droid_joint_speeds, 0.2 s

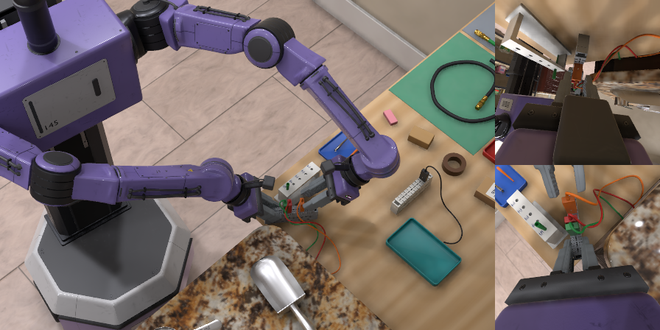R joints 99 -19 60 62 91 35 14, 503 278 39, 29 54 -79, 88 -47 0, 19. L joints 111 33 16 50 40 -115 82, 542 349 84, -32 -60 -73, 88 -47 0, 26. Torso joints 732. Camera 1248 -275 1701, -45 29 -84, 56 83 -1

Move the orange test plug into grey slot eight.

[-0.01, -0.01, 0.00, -0.02, 0.01, 0.01, -0.02, 1.00, 0.12, 0.02, -0.02, 0.24, -0.04, 0.15, -0.06, 0.72, -0.001]
